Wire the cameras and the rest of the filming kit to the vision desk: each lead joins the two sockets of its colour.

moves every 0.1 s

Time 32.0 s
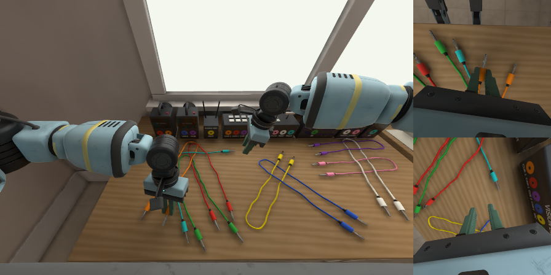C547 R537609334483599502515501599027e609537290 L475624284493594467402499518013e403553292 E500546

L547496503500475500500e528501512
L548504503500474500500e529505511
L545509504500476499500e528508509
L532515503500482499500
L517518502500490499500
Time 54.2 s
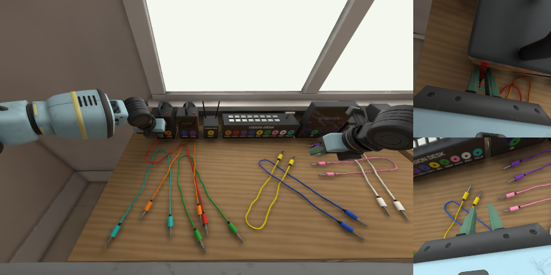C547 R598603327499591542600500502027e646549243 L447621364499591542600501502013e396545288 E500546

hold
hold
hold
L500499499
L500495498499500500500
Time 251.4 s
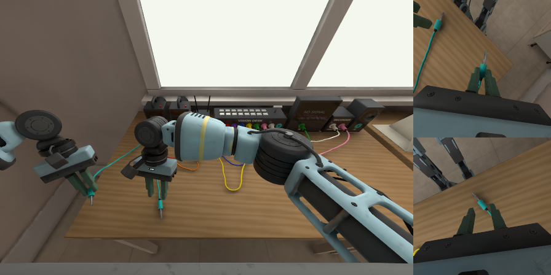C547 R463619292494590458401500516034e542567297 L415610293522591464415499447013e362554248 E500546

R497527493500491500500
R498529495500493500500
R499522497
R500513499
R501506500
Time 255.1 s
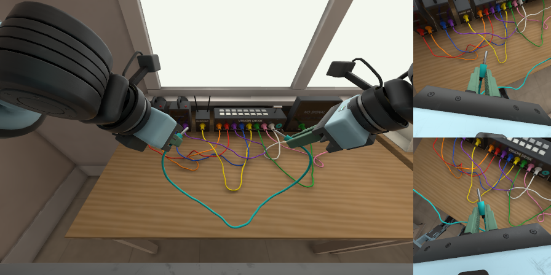C547 R553569308467587535573500568013e640544257 L484566306526587542584501445013e396523283 E500546

R552489508501532500500 L537493509500474499500
R553489506501533500500 L537492508501474499500
R552490506501531500500 L537493508501476499500
R550490506501528500500 L536493508501478499500
R541491505501520500500 L529494507501484500500
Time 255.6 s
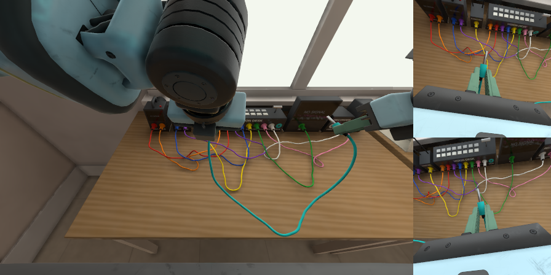C547 R584562313494586550599500511013e646544244 L506562311503586551600501493013e427513291 E500546

R530494503501511500500 L521496505501492500500e529492499
R518496501 L513498504500497499500
R509497499500501499500 L506498502
L502499501
hold
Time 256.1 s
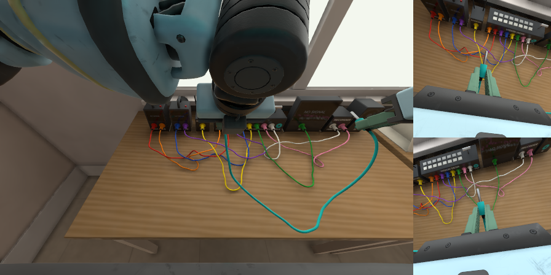C547 R594560314500586551600499501013e647544239 L512560313499586551600500501013e436510291 E500546

hold
hold
R500500499
hold
R500500500
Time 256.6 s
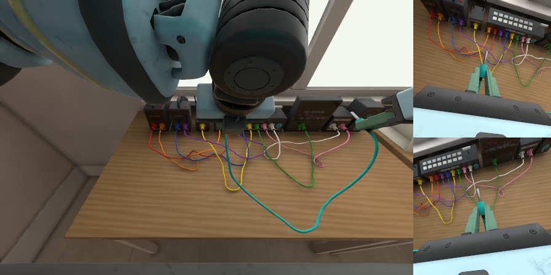C547 R594560313500586551600499501013e647545239 L513560313499586551600500501013e436510291 E500546

hold
hold
hold
B500499500
B501497500
B502494500
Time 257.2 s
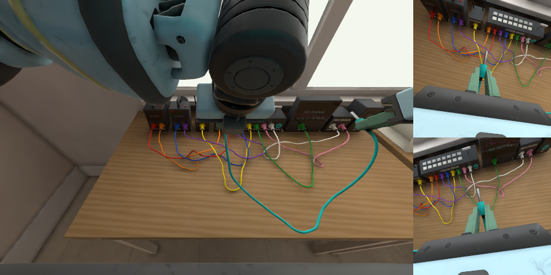C547 R594560313500586551600499501013e647545239 L513560313500586552600500501013e436511291 E500546

B503489500
B504485500
B505480500
B506477500
B507474500
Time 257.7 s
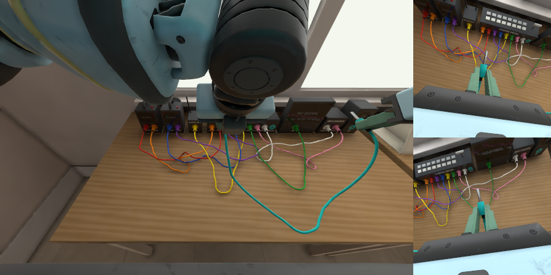C547 R594560313500586551600499501013e647544239 L513560313500586551600500501013e436511291 E500546

B508471500
B508468500
B509465500
B509464500
B510463501
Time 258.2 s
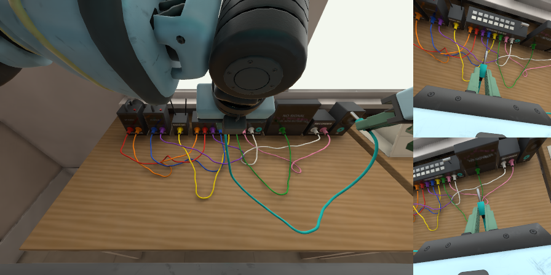C547 R594560313500586551600499501013e645544238 L512560313499586551600500501013e434510291 E500546

B510462501
B510462500
B510462500
B509463500
B509464500
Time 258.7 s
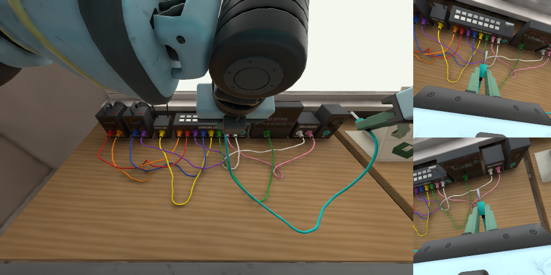C547 R594560313500586551600499501013e645544238 L512560313499586551600500501013e434510291 E500546

B509466500
B508468500
B507471500
B507474500
B506478500
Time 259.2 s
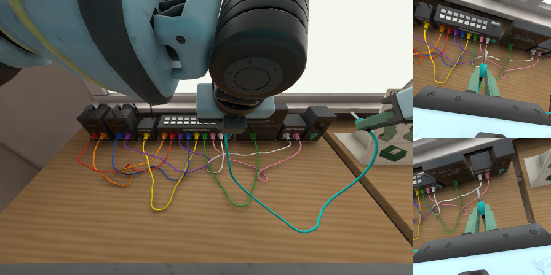C547 R594560313500586551600499501013e646545239 L512560313499586551600500501013e434511291 E500546

B505482500
B504485500
B503489500
B502494500
hold
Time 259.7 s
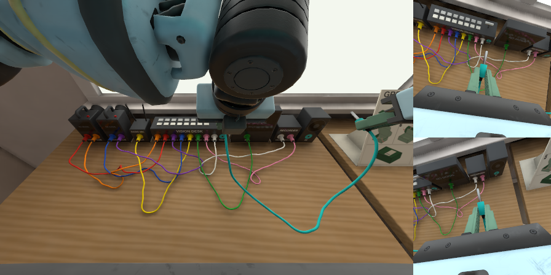C547 R593560313500586551600499501013e646545239 L512560313499586551600500501013e435510291 E500546

hold
hold
hold
hold
hold
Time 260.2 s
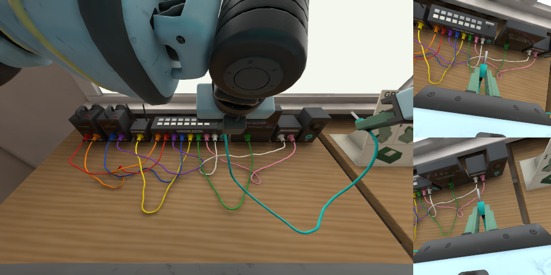C547 R594560313500586551600499501013e647545239 L512560313499586551600500501013e436510291 E500546

hold
R503506503 L501506503
R507515508499500500500 L503515508499500500500
R514529516498500500500 L505530516498500500500
R519541522498500500500 L507542523498500500500
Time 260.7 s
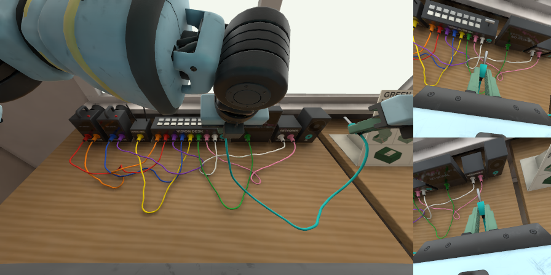C547 R598569318500587549600499501013e647546238 L514569318499587550600500501013e437515294 E500546

R522547525498500500500 L508548526498500500500e509527511
R522547525498500500500 L508547526498500500500e510528510
R522546525498500500500 L507547525497500500500e509528509
R522546526498500500500e500504503 L507547526e510529508
R521547526498500500500e497508512 L507547526498500500500e511529506
